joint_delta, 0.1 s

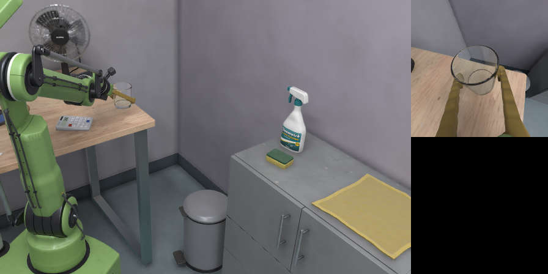R joints -13 -8 119 -22 41 -152, 675 82 959, 78 -7 -62, -8 -100 1, 84. Torso joints 22. Camera -816 -789 1796, 81 27 -52, 33 -94 3

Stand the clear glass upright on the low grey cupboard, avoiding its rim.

R508501497484507523481
